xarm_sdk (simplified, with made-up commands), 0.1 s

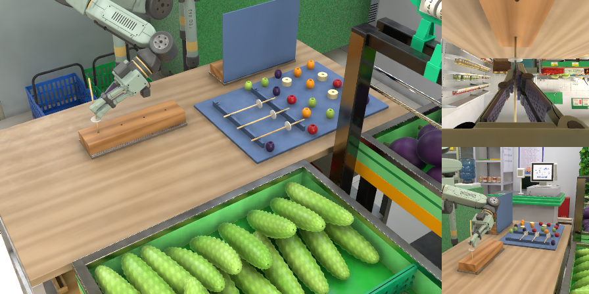R 786 -175 125, 36 -79 -50, 91 42 -1, 3. Base. Camera 2050 -5 934, -78 10 -61, 14 99 -1
arm.set_servo_cartesian([786.2, -174.9, 124.8, -179.4, 60.3, 115.4])
arm.set_gripper_position(23)
base.move(0.0, 0.0, 0.0)

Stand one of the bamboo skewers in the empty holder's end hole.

arm.set_servo_cartesian([786.2, -174.9, 118.8, -179.4, 60.3, 115.3])
arm.set_gripper_position(2)
